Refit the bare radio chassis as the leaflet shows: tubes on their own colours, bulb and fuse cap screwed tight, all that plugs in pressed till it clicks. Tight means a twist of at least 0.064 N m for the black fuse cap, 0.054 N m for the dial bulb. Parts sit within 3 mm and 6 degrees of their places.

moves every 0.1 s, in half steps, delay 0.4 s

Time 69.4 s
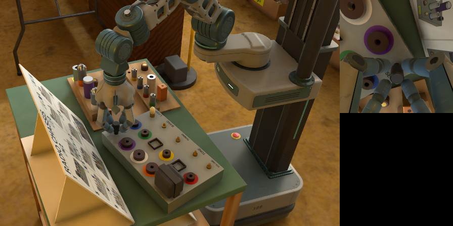C541 R472699470500600500416500554030t500476658i525500658m500524657r475500658e516613523

R500498500500386500500
R501500498500384500500
R500500500501386498500e496512507
R499500502501386498500
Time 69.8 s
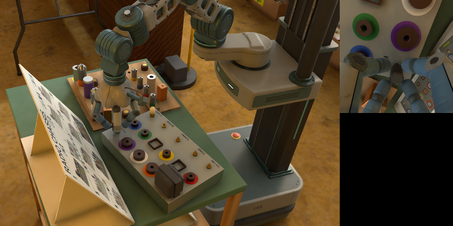C541 R472699470500600500404500474030t500475658i525500658m500525657r475500658e515615524

R499500502500386500500
R501500498500386500500
R500500500500386500500
R500500500500386500500
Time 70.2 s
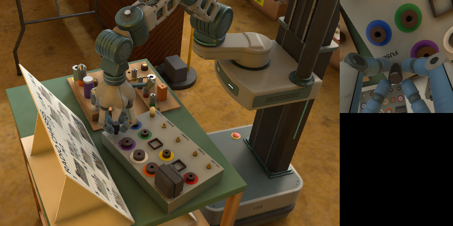C541 R472699470500600500455500411030t500475658i525500658m500525657r475500658e514616525

R502500501500386500500
R500500500500386500500e500510506
R500500500500386500500
R500500500500394500500
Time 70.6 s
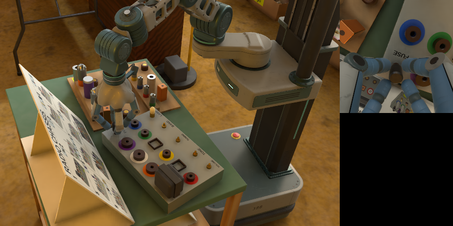C541 R472699470500600500536500407030t500475658i525500658m500525657r475500658e514617526

R501500498500432500500
R500500500500474500500
hold
hold
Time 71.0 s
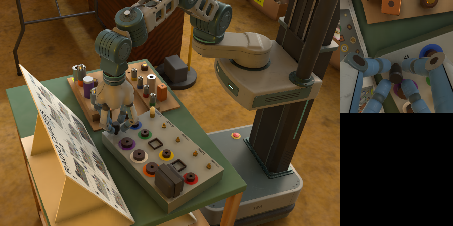C541 R472699470500600500593500465030t500475658i525500658m500525657r475500658e514619526

Rt500506500i495500500m500495500r505500500
hold
Rt500506500i495500500m500495500r505500500
Rt500501500i495500500m500495500r505500500
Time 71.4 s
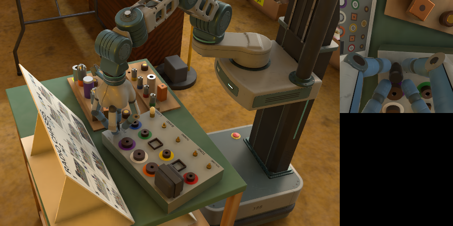C541 R472699470500600501600500495030t500475658i525500658m500525657r475500658e514619526

Ri495500500m500495500r505500500
R500500500500508500500t500500499i499500500m500495500r503500500
R499500502498546499500t500505498i495500497m500496498r504500498
R499500502498588499500t500509496i489500494m500491495r510500494
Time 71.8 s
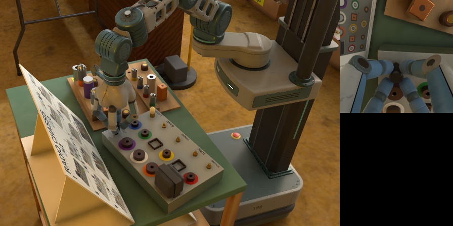C541 R472699470500600500600500494020t500481658i520500658m500520657r480500658e514619526

R499500502500610500500t500512494i484500491m500486491r515500491
R499500502500614500500t500511495m500485492r516500492e500498500
R499498502500614500500
R499498502500614500500
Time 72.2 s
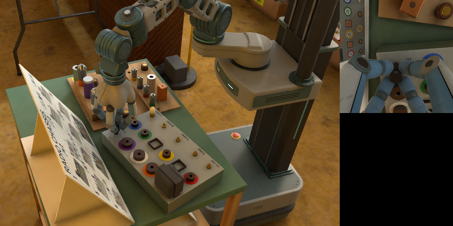C541 R472699470500600500596500472018t500481658i518500658m500518658r482500658e514619527

R500498500500616500500
R500498500500616500500
R500498500499614497500
R499498502499614497500
